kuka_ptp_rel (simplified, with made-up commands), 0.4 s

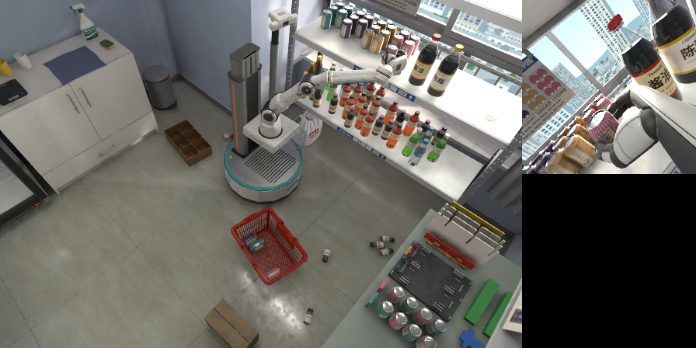R joints -22 32 39 44 97 -15, 530 494 1188, -69 68 -25, 71 70 -3, 59, tips 21 27 176, 34 106 178, 9 108 177, -14 61 80, -31 60 72. Torso joints 202. Base. Camera 1086 -1282 2333, -39 45 -81, 75 66 1

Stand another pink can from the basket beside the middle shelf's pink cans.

PTP_REL {A1 -3.59, A2 -0.85, A3 3.06, A4 2.13, A5 -11.47, A6 3.70}
GRIP(44.0)
